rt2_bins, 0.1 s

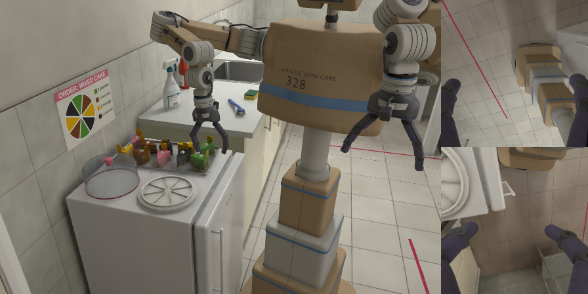R 317 -252 263, 2 17 -99, -8 98 17, 80, tips 0 -52 146, 0 44 147. L 429 253 442, 0 0 -100, 0 -100 0, 126, tips 0 75 146, 0 -74 147. Base. Camera 1168 307 824, -75 -46 -48, -52 85 -1

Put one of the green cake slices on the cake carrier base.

0 122 116 112 130 128 130 130 128 130 128 128 125 128 128 128 128 128 128 128 0 128 128 128 128 128 128 128 128 128
